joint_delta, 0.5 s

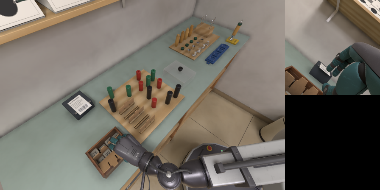R joints -49 79 63 -85 -39 92, 612 450 998, 66 9 -75, 73 13 67, 24, tips 15 28 122, 24 67 123, 6 67 123, -9 31 78, -18 32 70. Torso joints 676. Base. Camera 438 480 1538, 39 -43 -81, -74 -67 0

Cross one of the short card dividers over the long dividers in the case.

R406390517267261723501t500500500i500501500m499500500r500500499l500500500 B500500500
